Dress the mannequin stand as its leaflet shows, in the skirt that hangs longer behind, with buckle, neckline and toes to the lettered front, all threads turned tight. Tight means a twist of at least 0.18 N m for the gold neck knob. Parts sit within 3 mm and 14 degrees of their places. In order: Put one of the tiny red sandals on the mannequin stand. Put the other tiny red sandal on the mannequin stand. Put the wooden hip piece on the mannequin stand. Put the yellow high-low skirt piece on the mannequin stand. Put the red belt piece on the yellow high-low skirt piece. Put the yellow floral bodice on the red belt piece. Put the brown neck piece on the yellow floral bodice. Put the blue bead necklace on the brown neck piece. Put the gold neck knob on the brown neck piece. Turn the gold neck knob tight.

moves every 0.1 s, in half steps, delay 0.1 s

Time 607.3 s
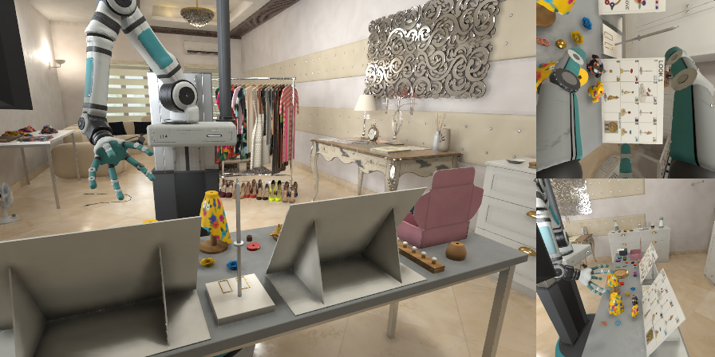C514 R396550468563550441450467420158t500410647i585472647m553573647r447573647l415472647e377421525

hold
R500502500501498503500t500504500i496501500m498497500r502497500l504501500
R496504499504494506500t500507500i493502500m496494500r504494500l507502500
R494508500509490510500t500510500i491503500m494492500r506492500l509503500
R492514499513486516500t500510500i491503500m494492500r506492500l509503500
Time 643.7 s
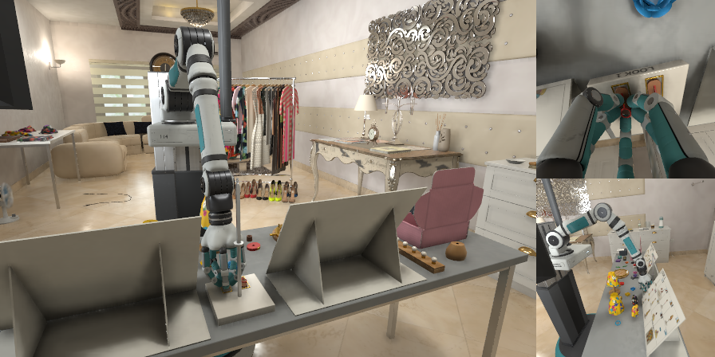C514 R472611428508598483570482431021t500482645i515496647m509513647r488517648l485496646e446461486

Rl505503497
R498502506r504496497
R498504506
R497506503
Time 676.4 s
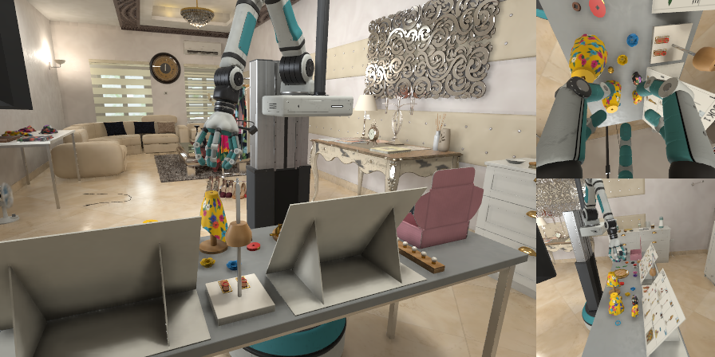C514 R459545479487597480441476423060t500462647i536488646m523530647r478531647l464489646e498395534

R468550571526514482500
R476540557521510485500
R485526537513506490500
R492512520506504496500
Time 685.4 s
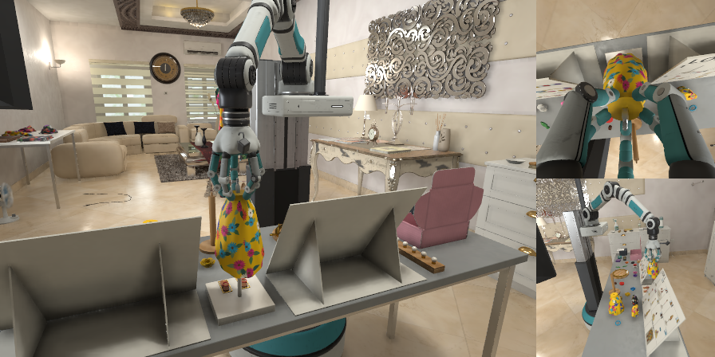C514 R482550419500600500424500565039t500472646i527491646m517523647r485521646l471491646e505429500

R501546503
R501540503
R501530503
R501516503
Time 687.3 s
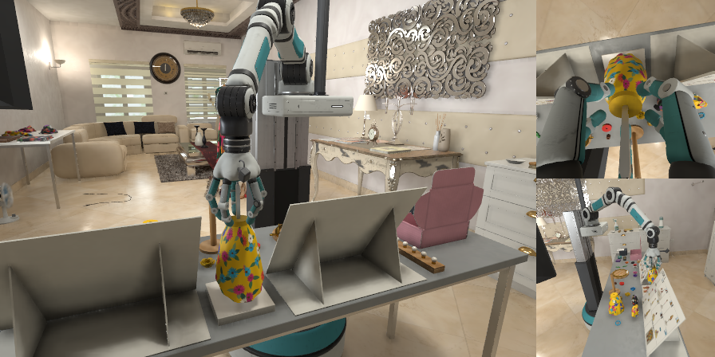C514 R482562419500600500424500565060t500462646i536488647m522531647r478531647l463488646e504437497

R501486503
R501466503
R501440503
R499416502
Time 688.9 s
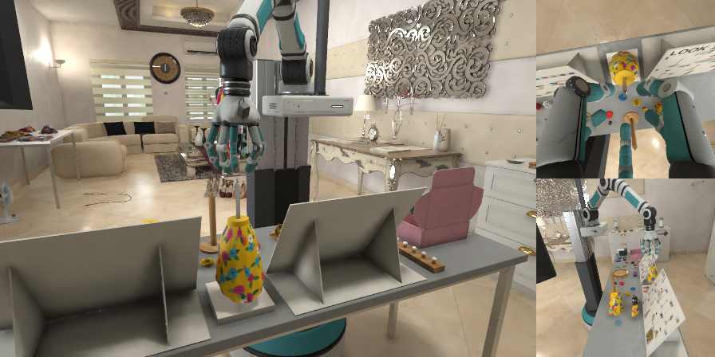C514 R481533422498600493424503565060t500462646i536488647m522531647r478531647l464488646e507416507

R494504571469506509500
R495506573466506510500
R494506575465506512500
R494506575468506511500
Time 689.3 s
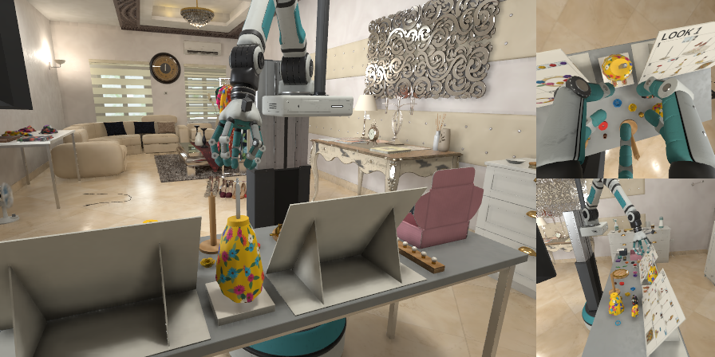C514 R480534437490595469426514566060t500462646i536488647m522531647r478531647l464488646e508401520

R495512578468506511500
R495520584468508511500
R495532590473510509500
R497544589478510507500
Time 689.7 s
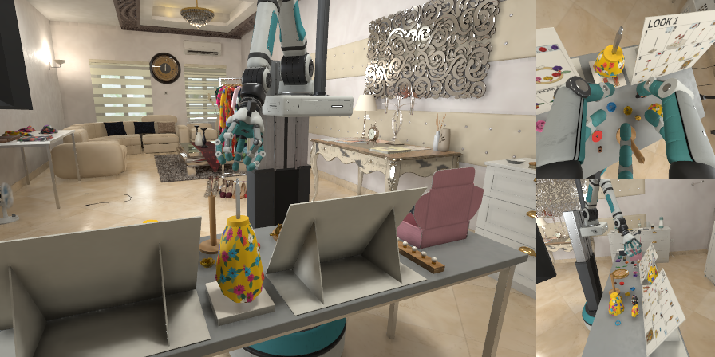C514 R479538454480583448429524566060t500462646i536488647m522531647r478531647l464488646e508395528

R502560582489512502500
R507570571501512496500
R507578559513510490500
R509584549520510486500
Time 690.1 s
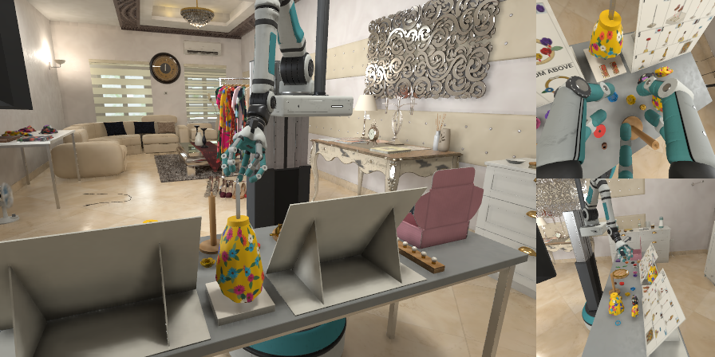C514 R480552471476581447435527571060t500462646i536488647m522531647r478531647l464488646e503400524

R511588543525510484500
R514590540529510481500
R515590538531510482500
R514590540530510484500
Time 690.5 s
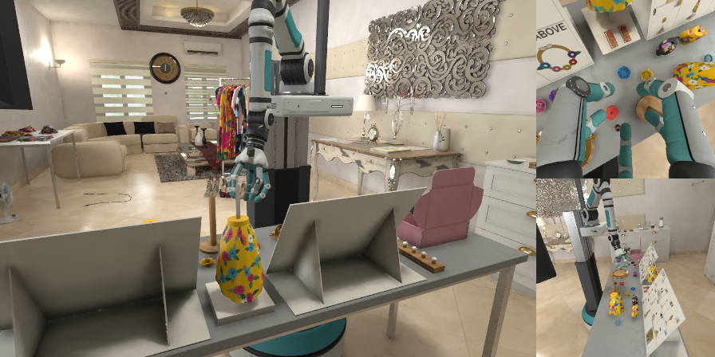C514 R482572480484592465444520580060t500462646i536488647m522531647r478531647l464488646e498411514

R513590539530510484500
R513590539530510484500
R511584537527510485500
R511572532525508486500
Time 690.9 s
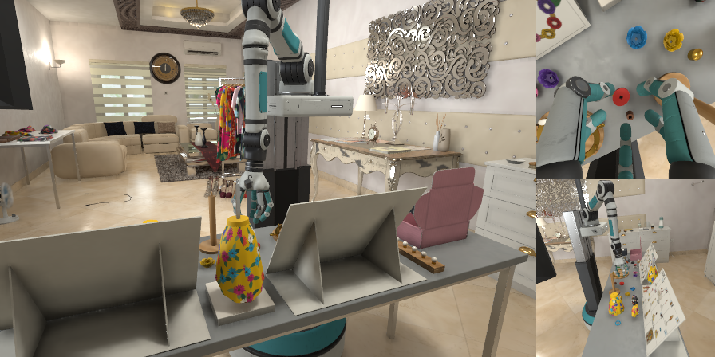C514 R486593489494599488452508587060t500462646i536488647m522531647r478531647l464488646e493427505

R508552524519506490500
R504532517511504494500
R503514510505502498500
hold
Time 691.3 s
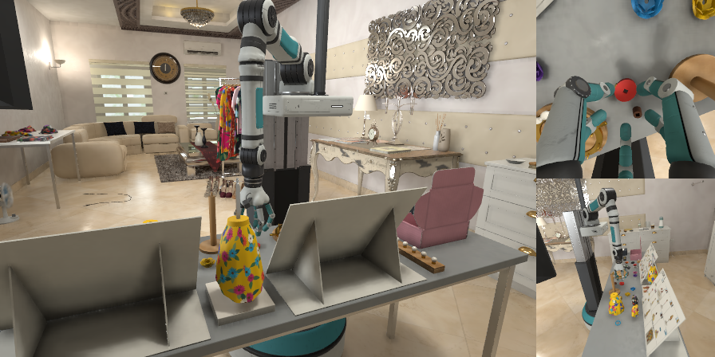C514 R487603494500600500456500590060t500462646i536488647m522531647r478531647l464488646e491439501

hold
hold
R501514503
R501532503
R499544502
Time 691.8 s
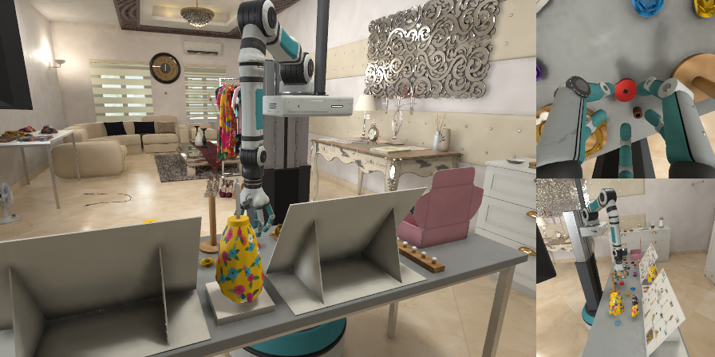C514 R487605494500600500456500590060t500462646i536488647m522531647r478531647l464488646e490440501

R499548502
R499542502
R499532502
R501522503
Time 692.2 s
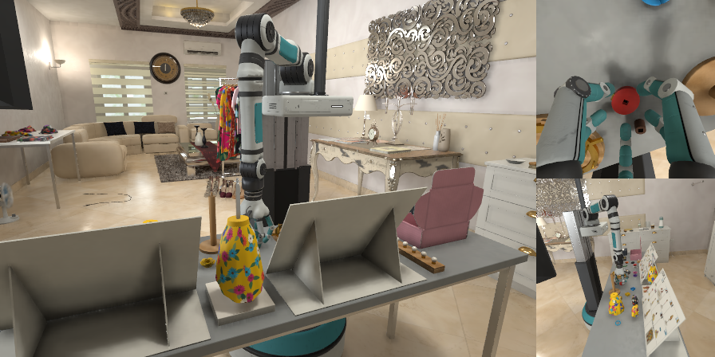C514 R487615494500600501456500590060t500462646i536488647m522531647r478531647l464488646e489450499

R502514501
R501506503
hold
hold
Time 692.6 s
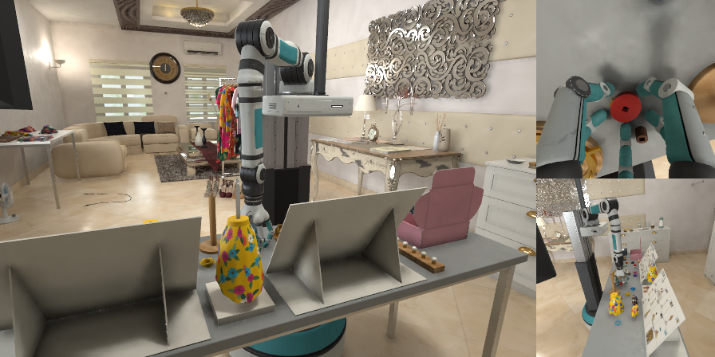C514 R487618494500600500456500590060t500462646i536489646m522531647r478531646l464488646e489454498

Rt500503500i497501500m498497500r502497500l503501500
Rt500504500i495501500m497496500r503496500l504502500
Rt500504500l504502500
Rt500504500i495501500m497496500r503496500l504502500
Rt500504500i495502500m497496500r503496500l504502500
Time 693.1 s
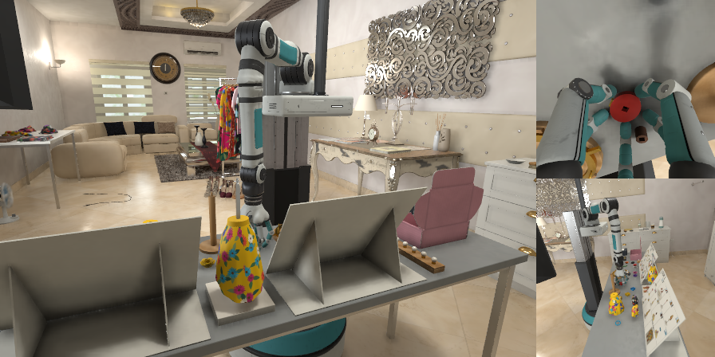C514 R487618494500600500456500590052t500466646i533489646m520528647r480527646l467489646e489454498

Rt500504500m497496500r503496500l504502500
Rt500504500i495502500m497496500r503496500l504501500
Rt500502500i500501500m497496500r500500499l505501500
Rt500499500m497496500l500499500
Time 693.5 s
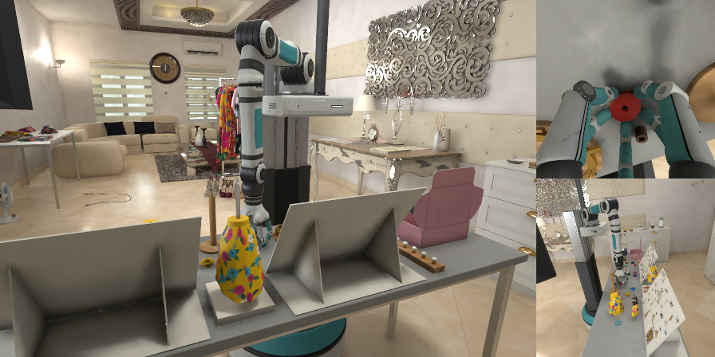C514 R487618494500600500456500590044t500470647i531490647m517523647r482525647l471491647e489453498

Rt500501499i498501499m499499499r501498499l502500499
Rt500505498i493502498m497496498r504494498l506502498
Rt500506498i492502497m497495497r505493498l507503497
hold
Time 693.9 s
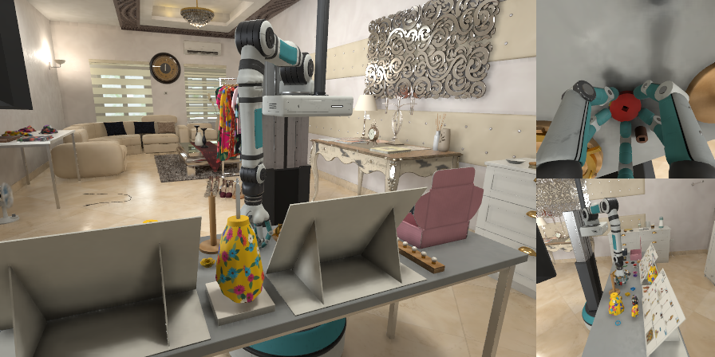C514 R487618494500600500456500590043t500471646i530490646m516522646r482525646l471491646e489454498

Ri493502498
Rl506502498
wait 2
R499494502
R499486502
R500478500
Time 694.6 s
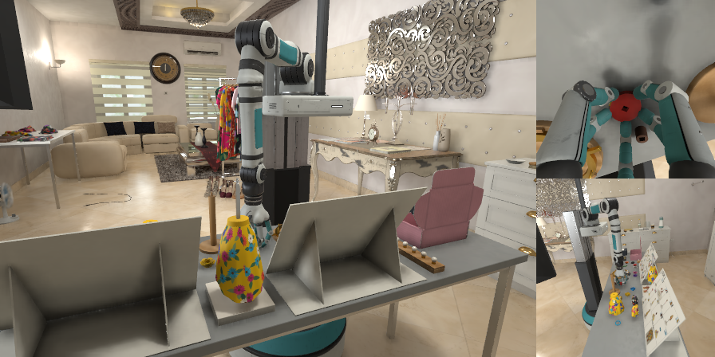C514 R487618494500600500456500590042t500471646i530490646m516522646r482525646l472491646e489453498

R501468503
R501446498
R500428494500494500500
R501424481500480500500
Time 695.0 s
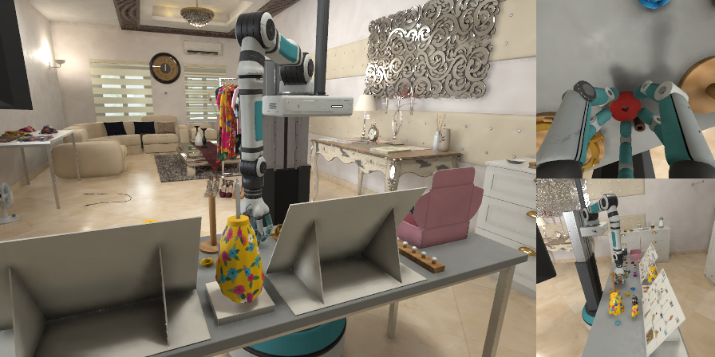C514 R487610494500600500456500590042t500471646i530490646m516522646r482525647l472491646e490446499

R501430470500468500500
R499440463500464500500
R500446461500462500500
R499448459501462498500
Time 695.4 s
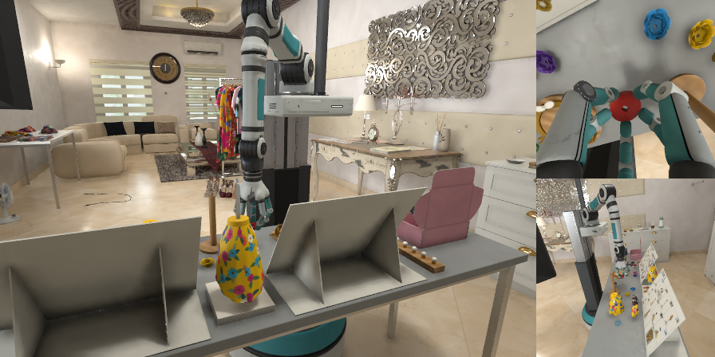C514 R487595487500600500438500579042t500471646i530490646m516522646r482525647l472491646e494432503

R499448459501462498500
R500448461500462500500
R500448461500462500500
R499446459500462500500
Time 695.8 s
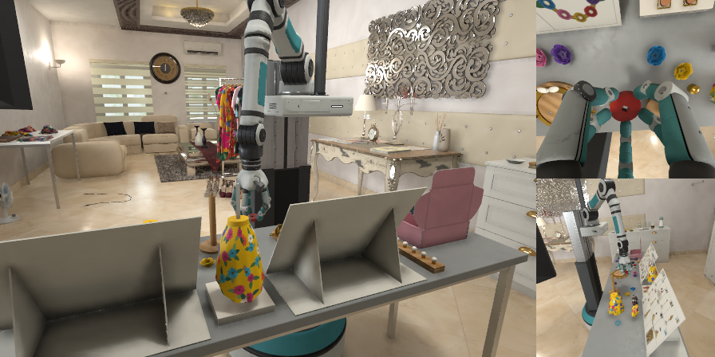C514 R487584478500600500418500557042t500471646i530490646m516522646r482525647l472491646e498424505

R499446459500464500500
R498446461500464500500r503493498l507502498
R498446461500462500500
R499446459500462500500
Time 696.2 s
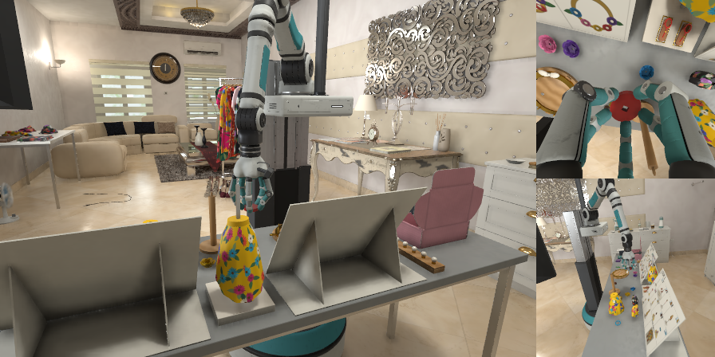C514 R487572469500600500405500532042t500471646i530490646m516522646r482525647l472491646e501417508

R499446459500462500500
R500446461500462500500
R500446461500462500500
R499446459500462500500
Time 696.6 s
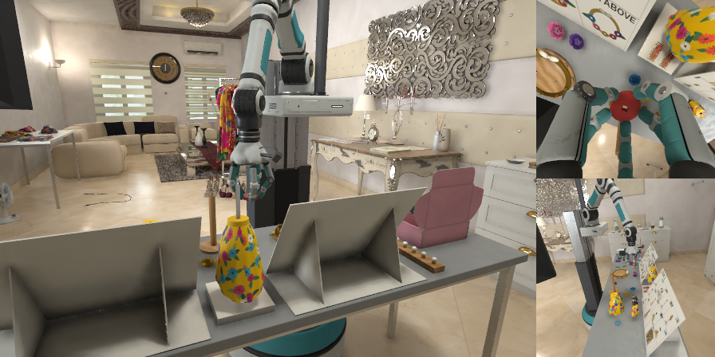C514 R486561460500600500400500503042t500471646i530490646m516522646r482524647l472491647e504412511

R499446459500464500500i493501498m497496499
R499446459501464498500
R499446459501462498500
R499446459498462499500
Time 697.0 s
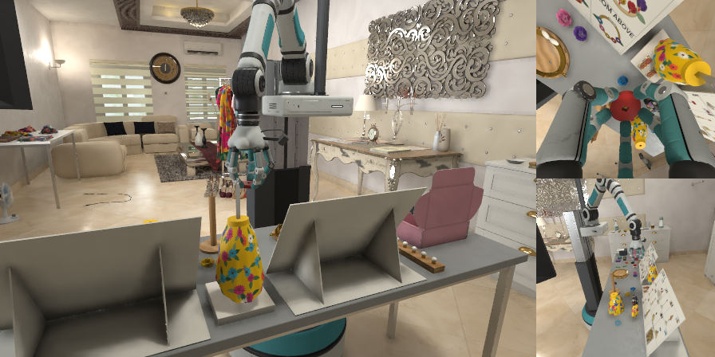C514 R486549450500600501403500475042t500471646i530490647m516522646r482524647l472491647e506409513

R500448461498462499500
R499456463500462500500
R497464463500464500500
R497472464500464500500
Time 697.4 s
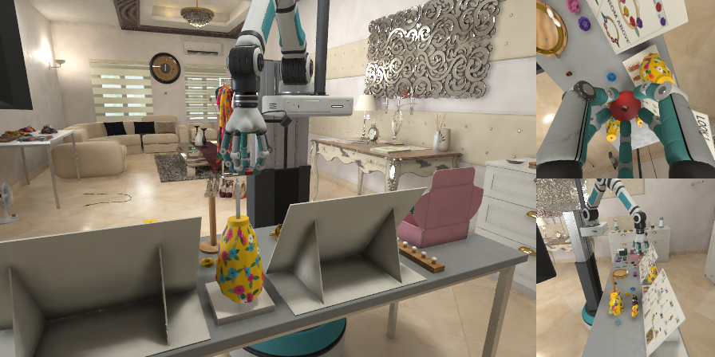C514 R486538441500600500415500447042t500471646i530490647m516522647r482524647l472491647e508408514

R495476468500462500500
R495480470500462500500
R495482470500464500500
R495486470500464500500
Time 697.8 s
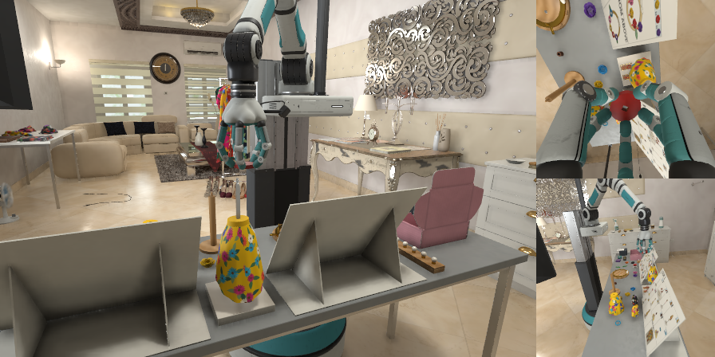C514 R485533433500600500433501425042t500471646i530490647m516522647r482524647l472491647e508410512

R493488469497462501500
R494490472497462501500
R494490472500462500500
R495488470500462500500
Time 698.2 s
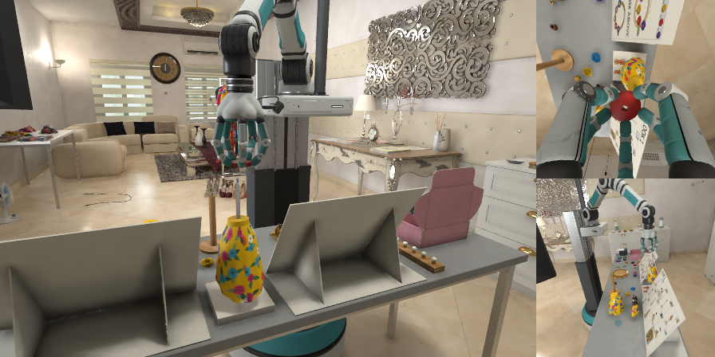C514 R483531426500600500457500410042t500471646i530490647m516522647r482524647l472491647e507413509

R496492473500464500500
R495500479500472500500
R497512486500480500500
R498522493498488499500
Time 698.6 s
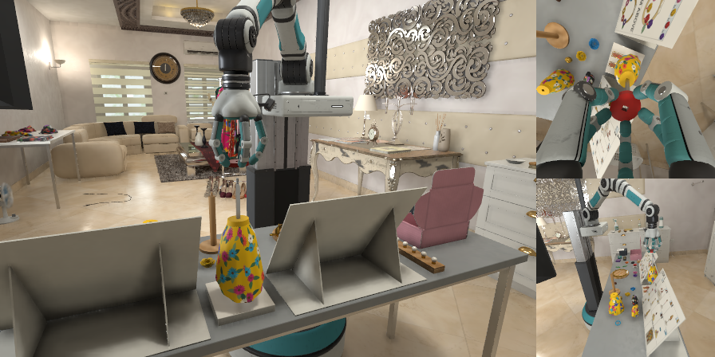C514 R482530420500600501482501402042t500471646i530490647m516522647r482524647l472491647e507418506

R500526500
R501516503
R501504503
hold
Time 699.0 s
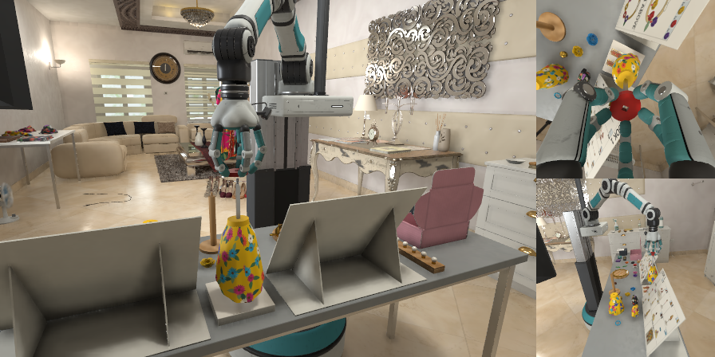C514 R482535418500600500488500401042t500471646i530490647m516522647r482524647l472491647e506422504

hold
R502506505
R502516505499502502500
R503522503
R501520503
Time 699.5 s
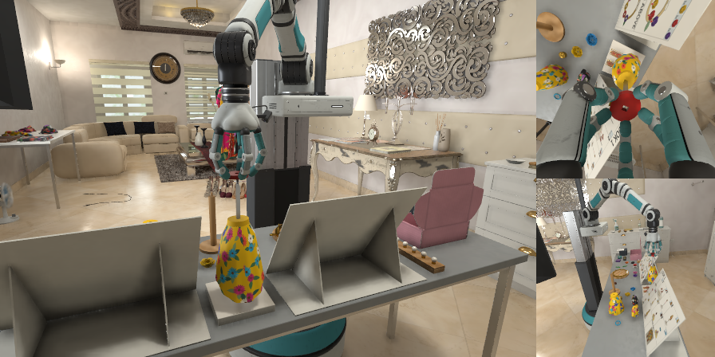C514 R482537419500600500487500401042t500471646i530490647m516522647r482524647l472491647e506422503

R501520503
R501522503
R501530503
R501536503
